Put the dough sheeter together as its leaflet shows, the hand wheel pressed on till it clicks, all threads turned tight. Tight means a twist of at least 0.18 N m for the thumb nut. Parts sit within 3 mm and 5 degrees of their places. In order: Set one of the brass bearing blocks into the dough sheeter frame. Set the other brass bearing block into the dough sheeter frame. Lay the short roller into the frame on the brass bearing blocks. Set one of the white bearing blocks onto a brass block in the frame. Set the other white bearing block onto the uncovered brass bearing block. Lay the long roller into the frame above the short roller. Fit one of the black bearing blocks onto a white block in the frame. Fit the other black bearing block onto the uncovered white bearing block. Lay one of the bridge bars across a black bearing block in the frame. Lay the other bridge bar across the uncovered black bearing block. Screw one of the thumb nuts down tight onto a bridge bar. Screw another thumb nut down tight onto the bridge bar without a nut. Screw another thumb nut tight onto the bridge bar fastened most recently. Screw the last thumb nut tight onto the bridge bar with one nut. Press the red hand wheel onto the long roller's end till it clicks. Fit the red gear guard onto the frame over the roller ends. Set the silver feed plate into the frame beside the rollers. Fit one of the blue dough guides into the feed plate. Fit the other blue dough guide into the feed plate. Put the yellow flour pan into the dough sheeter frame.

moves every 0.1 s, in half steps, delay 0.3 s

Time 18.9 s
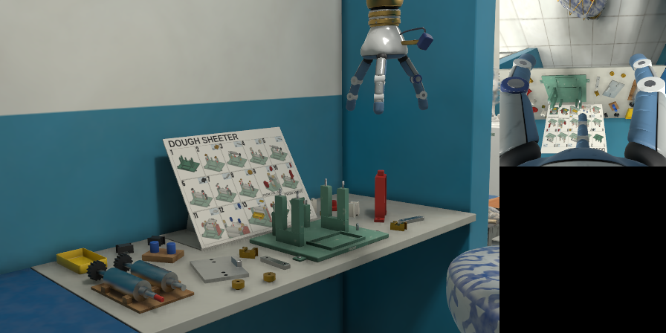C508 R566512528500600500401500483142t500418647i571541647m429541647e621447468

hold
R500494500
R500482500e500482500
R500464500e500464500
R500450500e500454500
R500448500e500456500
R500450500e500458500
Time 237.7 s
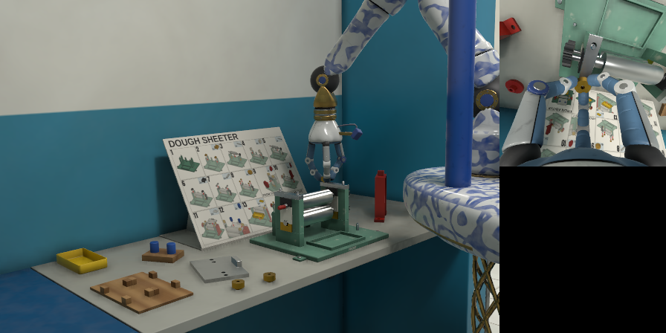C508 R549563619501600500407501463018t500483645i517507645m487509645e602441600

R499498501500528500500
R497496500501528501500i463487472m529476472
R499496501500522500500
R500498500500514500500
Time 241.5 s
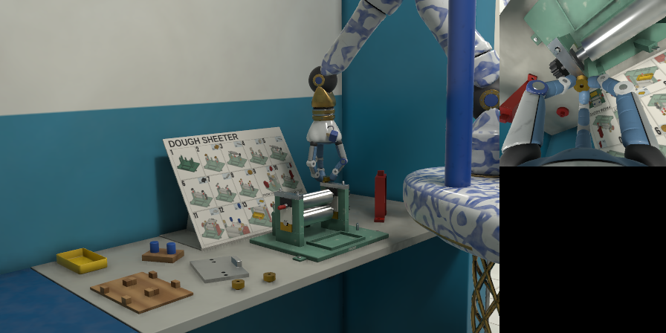C508 R549562620502600500407501538017t500481646i514509645m490509645e599441595

Rt500510496i491493495m508492495
Rt500499500i500500501m499500500
Rt500499500i501500500m499500500
Rt500498500i501501500m498500500
Ri501501499m498500499
Rt500497499i502501499m497500499
R500500500i503501499
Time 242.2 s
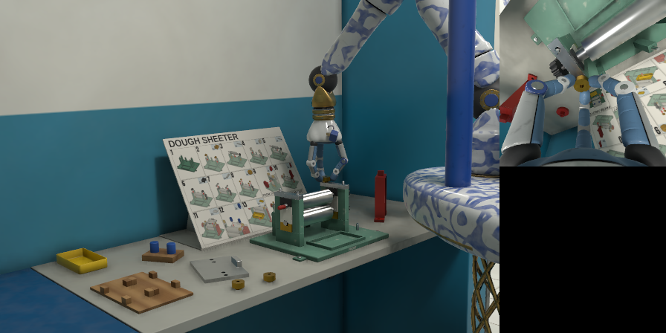C508 R549562620501600500408501538022t500478646i516510646m488511645e599441595

Rt500499500i502500500
Rt500501500
Rt500501501i502501501m495502501
Rt500500501m494502502
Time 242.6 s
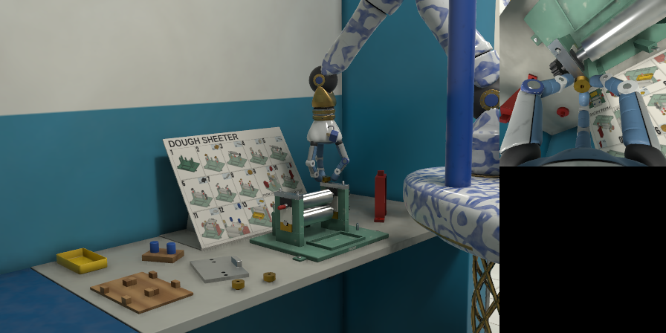C508 R549562620501600500408501538026t500476646i519511645m485511645e599441595

Rt500499501i502501502m494501502
Ri502501501
Rt500499500
hold
hold
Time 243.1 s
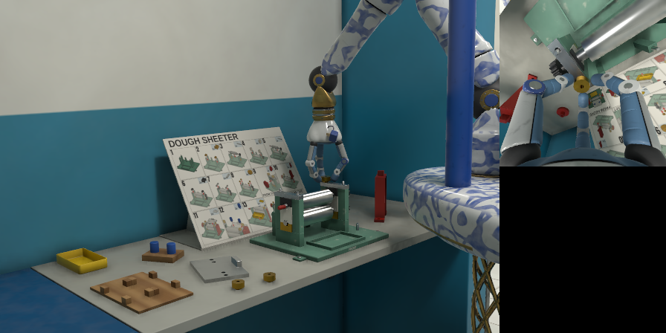C508 R549562620501600500408501538033t500475647i521512646m479512647e599441595

R500464497500498500500t500499500i501501500m498501500
R496432490500494500500
R483426458500476500500
R466446424500456500500
R454484398500440500500
R450518389500432500500
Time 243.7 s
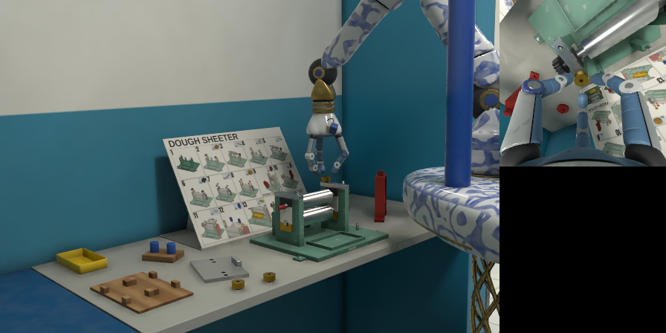C508 R549554618501600500406501535035t500474647i522513646m478513647e604437591

R447538386500430500500
R446542384500430500500
R449542381497428500500
R449540384497428500500
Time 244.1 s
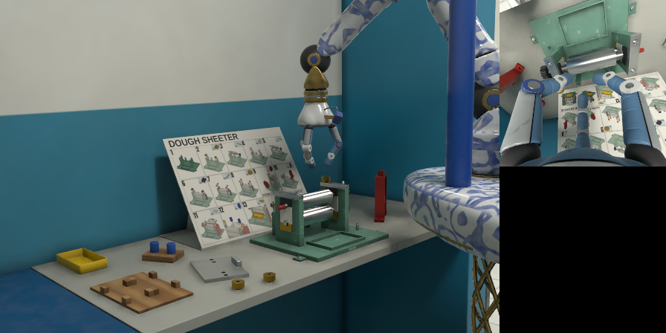C508 R539552597501600501400501492036t500474647i522513646m477513647e600439587

R447538386499430501500
R449540384499430501500
R449540384499430501500
R447540386499430501500e440558458
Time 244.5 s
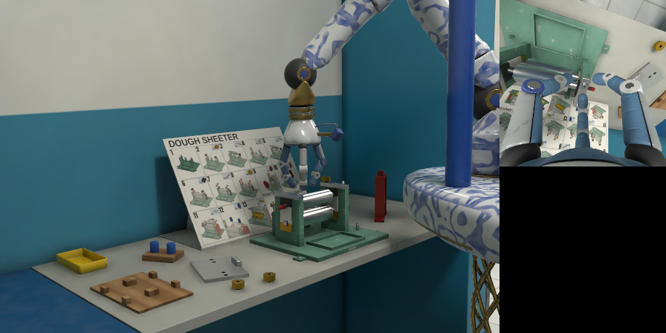C508 R528561573501600501417502444036t500474647i522513646m477513647e587447582

R447540386499430501500
R450544389499432501500
R454560401499440501500
R463574418499450501500
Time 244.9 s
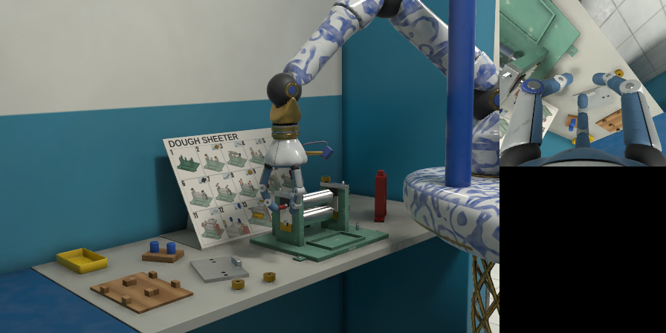C508 R517569549501600501455502411036t500474647i522513646m477513647e574459574

R476574451500470503500
R490564482500488503500
R499538499
R500514503499500501500
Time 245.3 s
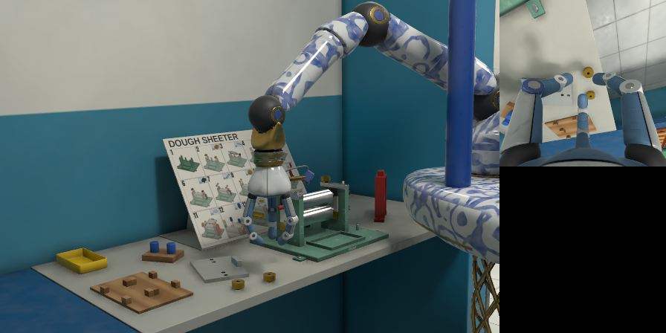C508 R508582530501600501494501400036t500474647i522513646m477513647e564476565

hold
hold
hold
hold
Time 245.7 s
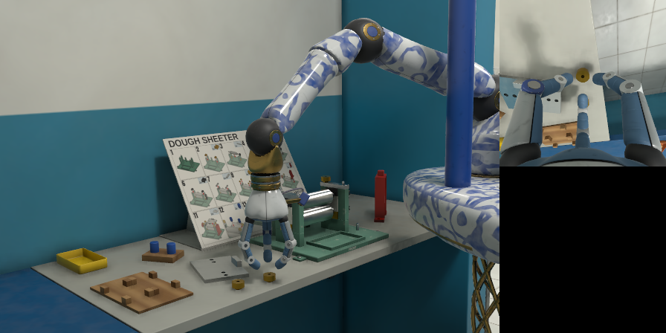C508 R507589529501600501497501400036t500474647i522513646m477513647e562479565

R500516500
R500532500501500499500
R500536500
R501530501
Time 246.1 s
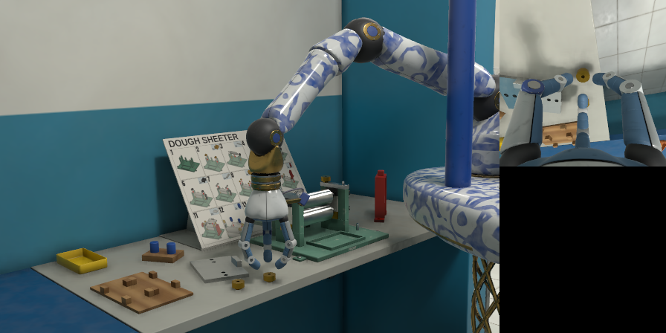C508 R507590529500600501496501400036t500474647i522513646m477513647e562479564

R501516501
hold
R500500500
hold
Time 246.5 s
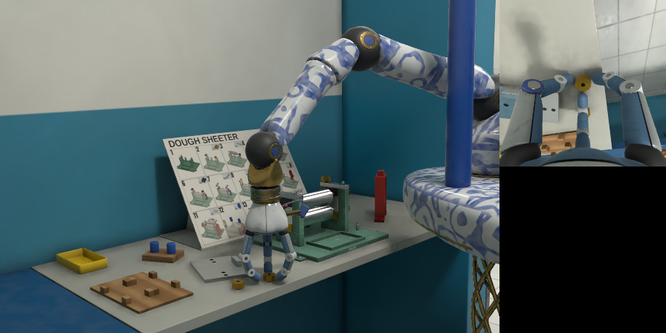C508 R507596529501600501497501400036t500474647i522513646m477513647e561484563

Rt500503500i498499500m502499500
Rt500505500i493496500m507496500
Rt500505500i492495500m506496500
Rt500505500i496497500
Rt500505500m504498500
Rt500505498i494496497m507496497
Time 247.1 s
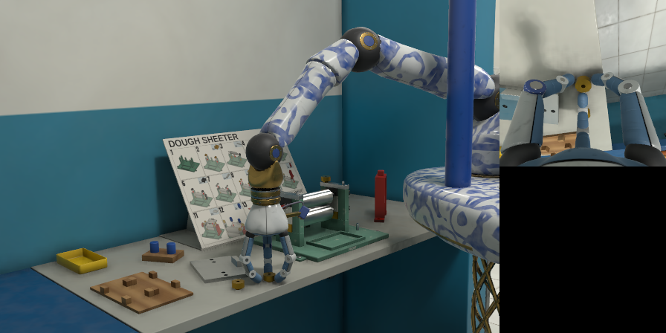C508 R507596529501600501497501400026t500479647i518511647m482510647e561484563

Rt500513493i482490490m517490490
Rt500519489i474485482m524486483
Rt500517490i476486484m522488485
Rt500518491i475485483m524488485
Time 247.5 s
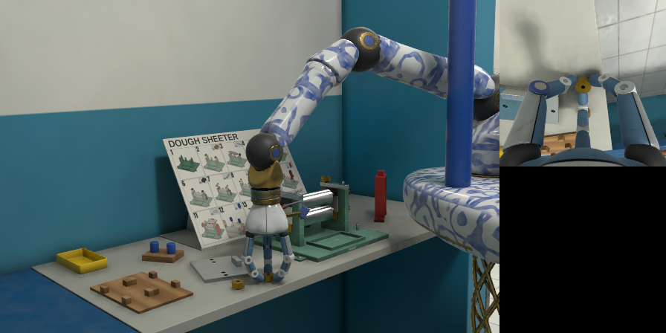C508 R507596529501600501497501400020t500482646i516509646m485508646e561484563

Rt500518490i475484482m525488484
hold
hold
R500498500
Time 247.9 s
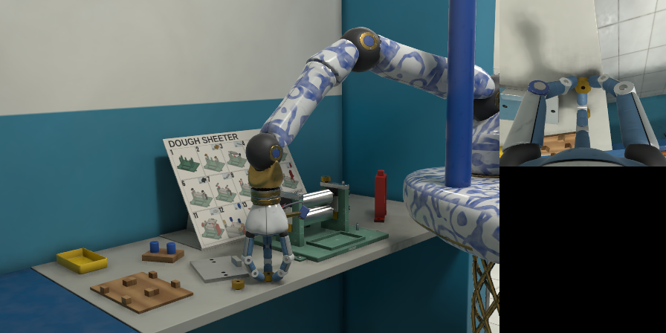C508 R507596529501600501497501400018t500483645i515509646m485507645e561484563

R500494503500498500500
R506470514500490500500
R511444531500480500500
R523426562500458500500
R536424589500436500500t500520489i473483480m527488482
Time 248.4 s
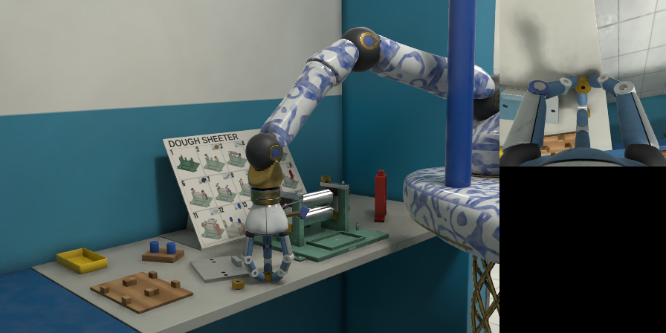C508 R508594530501600501499501400018t500483645i515509646m485507645e561482565

R542426603500426500500t500522487i470481476m530487479
R542426606500424500500t500525485i467480472m533485475
R542424606501424499500t500526483i465479470m534484473
R543424607500424497500
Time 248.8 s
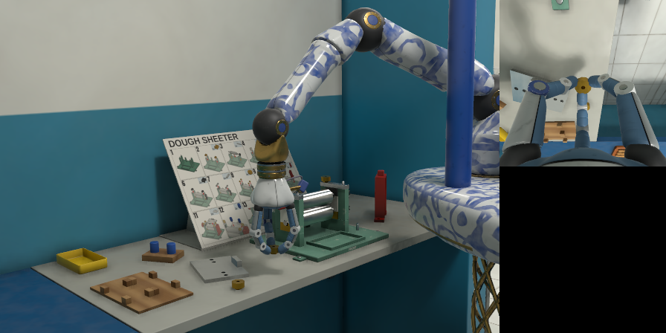C508 R513581543500600501531501405018t500483645i515509646m486508645e568466580

R542426606500424497500t500526484
R539432600500428497500
R530458578501444499500
R521484552501462499500
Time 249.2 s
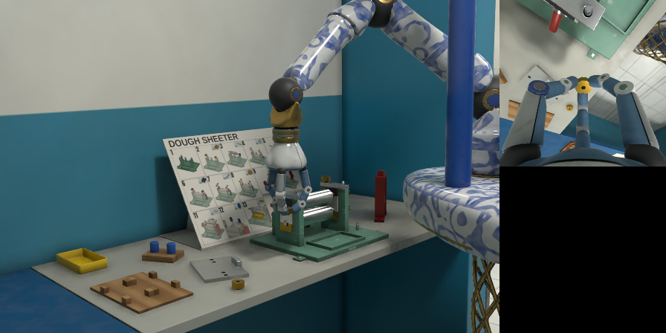C508 R521566565499600501576501435017t500484644i515509646m486508645e582454598

R510498527501480499500
hold
hold
hold
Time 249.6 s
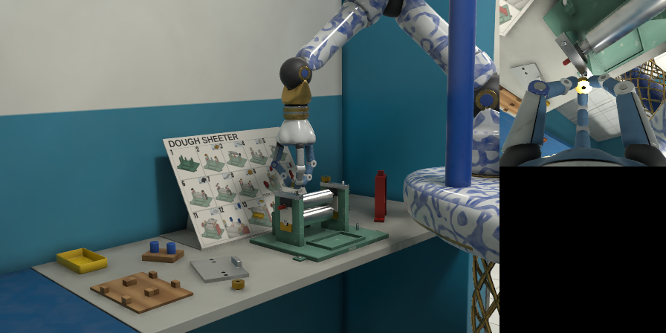C508 R527558579499600501594501466017t500484644i515509646m486508645e590451606

hold
hold
hold
hold
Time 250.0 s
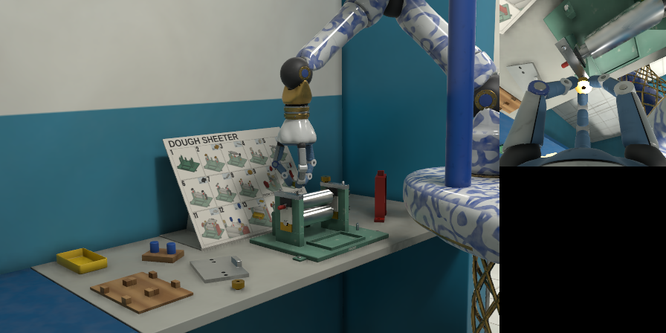C508 R527558580500600501594501467017t500484644i515509646m486508645e590451606

Rt501525485m534485474
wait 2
R500500500
R500502503
R500506503
R500508503
R500510500
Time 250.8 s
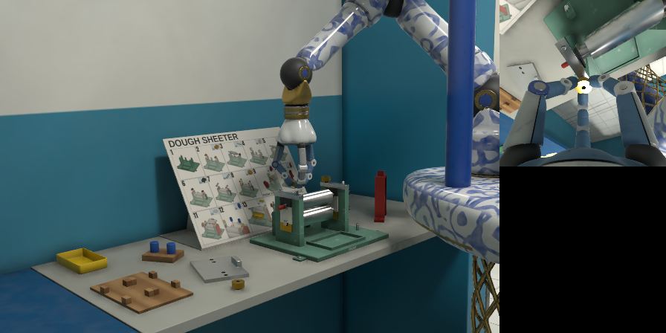C508 R527558580500600501594501467017t500484644i516509646m486508645e590451606

R500510500
R500510500
R500510500
R500508500
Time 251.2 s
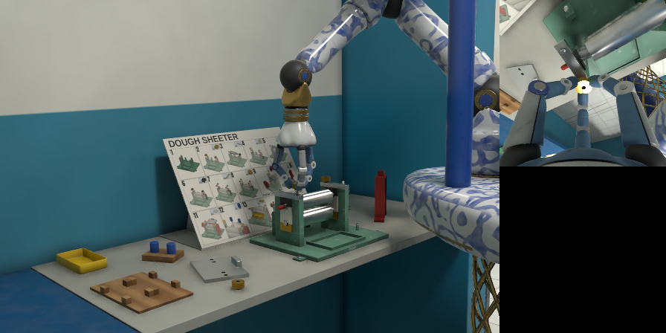C508 R527561580500600501594501467017t500484644i516509646m486508645e589452606

Rt501524486i465479470m534485474
R500500500
hold
hold
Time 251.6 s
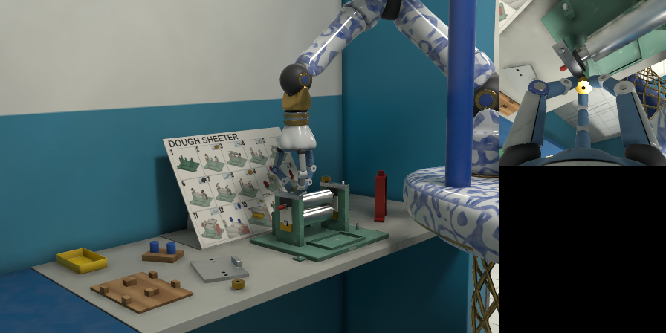C508 R527562580500600501594500467017t500484645i515509646m486508645e588452606

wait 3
R500500503499546501500
R500500503499592501500
R499500501499616501500t501524485i464480469
R499500501499618501500
R500500500499618501500
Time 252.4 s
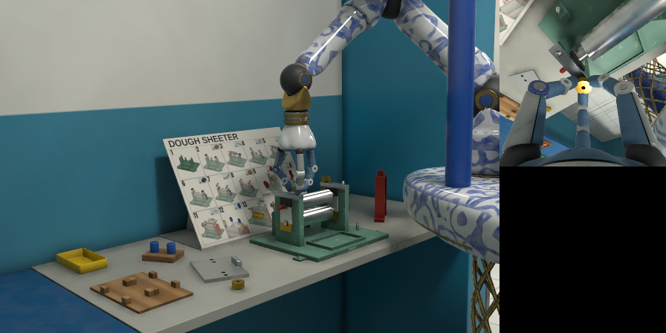C508 R527562580500600501580501440017t500483645i516509646m487508645e588451604

R500500500500616500500
R500500500500616500500
R500500500500616503500
R500500500500616503500
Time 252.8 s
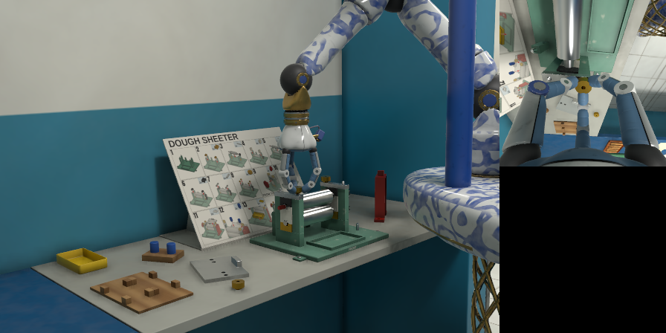C508 R527562580500600501498501400017t500483645i516509645m487508645e589448596

R500500500499616501500t501524486
R499500501499618501500
R499500501499616501500
R499500501499616501500
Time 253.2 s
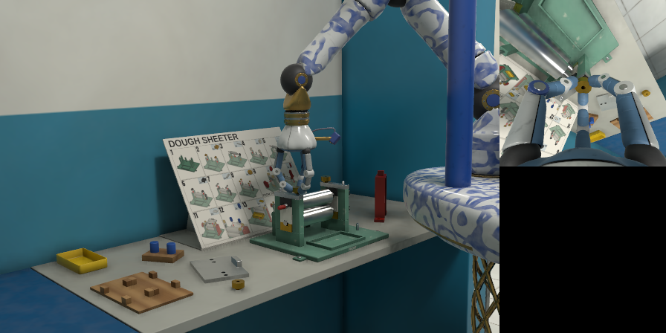C508 R527562580500600501432500427017t500483645i516509645m487508645e589446590

R499500501500616500500
R499500501500616500500t501524486i463481469m532485475
R499500501500616503500t501524486
R499500501500616503500t501524486
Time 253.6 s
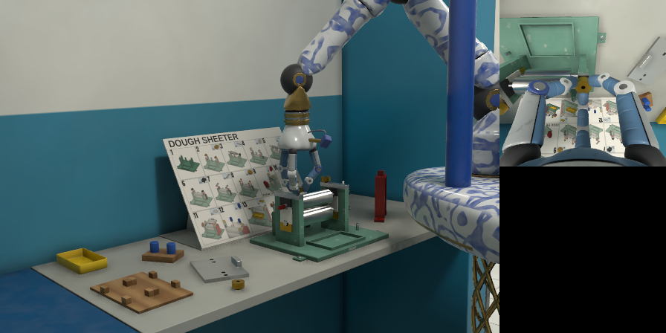C508 R527562581500600501400500502017t500483645i516508645m487508645e589445583

R499500501500616503500t501524486e498500462
R499500501500616500500t501524486i463481468m533486475
R499500501500616500500t501524486i463481467
R500500503499618501500t501524486
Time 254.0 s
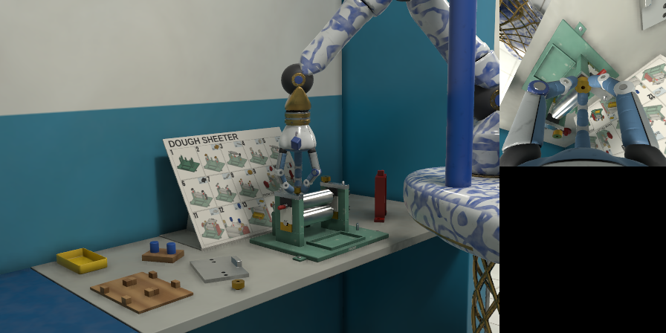C508 R528562580499600501434499575017t500483645i515509645m486508645e589445577

R500500503500616503500t501524485i464481468
R500500503501616501500t501524486i464481469
R500500503500610500500t501524485
R500500503500570500500t501524486i463481468
